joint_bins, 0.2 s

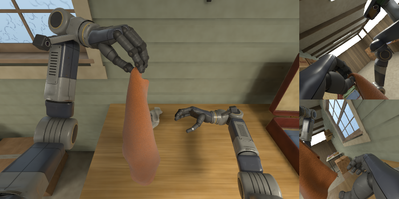R joints 29 47 -24 41 104 -102 -29, 523 -148 1042, -53 80 -28, 75 60 30, 58, tips 15 10 124, 21 83 126, 4 83 125, -13 84 121, -28 86 110. L joints 10 77 -15 67 123 -106 -39, 411 31 1370, -35 -62 -70, 34 61 -71, 0, tips 20 -46 121, 20 -62 126, 4 -54 123, -12 -53 122, -27 -55 109. Torso joints 656. Base. Head 0 40. Camera 120 0 1527, 76 0 -65, 0 -100 0

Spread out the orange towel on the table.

122 130 129 117 130 129 140 157 128 128 128 128 129 128 128 129 128 128 128 128 128 128 128 128 127 128 130 129 127 130 0 128 128 128 128 128 128 128 128 128 128 128 128 128 128 128 128 128 128 128 128 128
